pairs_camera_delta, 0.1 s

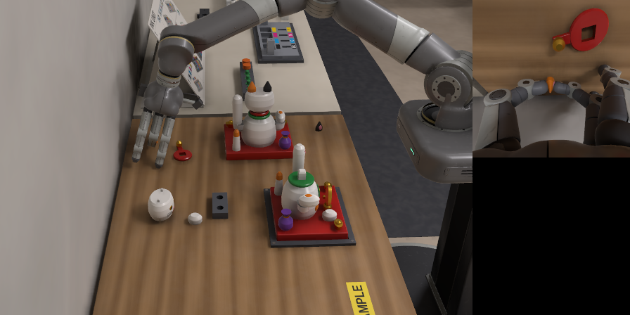R -225 -48 1690, -28 82 50, -1 51 -86, 8, tips 0 -18 158, 30 95 176, 0 13 160, -30 94 176. Base. Camera 904, 0 -84 -54

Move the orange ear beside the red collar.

position x=+0 y=+2 z=+1 rotation rx=-0.2 ry=-0.2 rz=+0.2 grip=-8 thumb thumb_x=+0 thumb_y=+8 thumb_z=-6 index index_x=+0 index_y=+0 index_z=-1 middle middle_x=+0 middle_y=-15 middle_z=-8 ring ring_x=+0 ring_y=+0 ring_z=+0
